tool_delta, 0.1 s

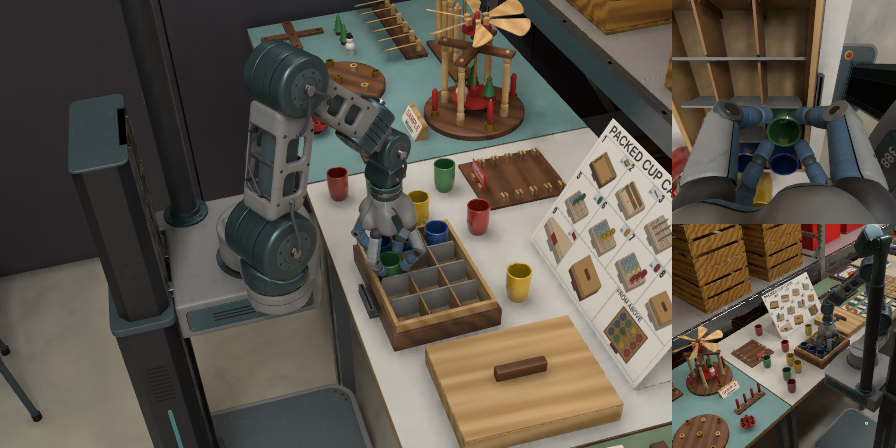R 25 1061 1202, 0 100 1, -87 0 50, 49, tips 0 -33 157, 32 0 158, 0 35 157, -33 0 157. Base. Camera 1142, -5 63 78, 100 7 0

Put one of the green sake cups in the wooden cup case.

R488508475500500500515t500492501i509500499m500507499r491500500 B500500500
